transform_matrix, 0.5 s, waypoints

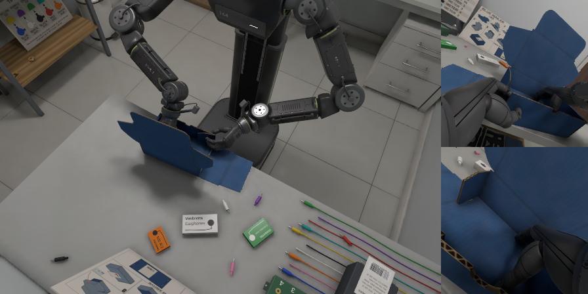R 528 -38 813, 2 0 -100, 99 14 2, 81, tips 12 -9 104, 18 89 104, -1 93 105, -11 91 102, -23 87 86. L 445 76 845, 33 -89 -31, -94 -35 1, 6, tips 13 -35 101, 17 -50 103, 3 -55 103, -11 -55 102, -23 -57 92. Base. Camera 921 375 1740, -44 -23 -86, -51 86 3
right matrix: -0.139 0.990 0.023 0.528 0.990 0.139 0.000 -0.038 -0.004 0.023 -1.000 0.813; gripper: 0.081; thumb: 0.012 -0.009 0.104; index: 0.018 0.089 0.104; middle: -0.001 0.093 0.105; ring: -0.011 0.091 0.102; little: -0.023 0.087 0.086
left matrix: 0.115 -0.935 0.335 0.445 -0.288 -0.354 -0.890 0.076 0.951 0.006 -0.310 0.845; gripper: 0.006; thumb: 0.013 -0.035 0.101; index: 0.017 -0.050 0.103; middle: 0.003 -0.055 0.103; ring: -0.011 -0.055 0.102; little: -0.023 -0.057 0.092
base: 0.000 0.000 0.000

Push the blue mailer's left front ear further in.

right matrix: -0.130 0.991 -0.008 0.526 0.992 0.130 -0.003 -0.040 -0.002 -0.008 -1.000 0.801; gripper: 0.073; thumb: 0.015 -0.009 0.104; middle: 0.001 0.081 0.106; little: -0.024 0.088 0.086
left matrix: 0.088 -0.961 0.261 0.443 -0.299 -0.275 -0.914 0.070 0.950 0.003 -0.311 0.845; gripper: 0.000; thumb: 0.015 -0.047 0.097; index: 0.017 -0.041 0.101; middle: 0.003 -0.048 0.103; ring: -0.010 -0.049 0.101; little: -0.023 -0.051 0.092
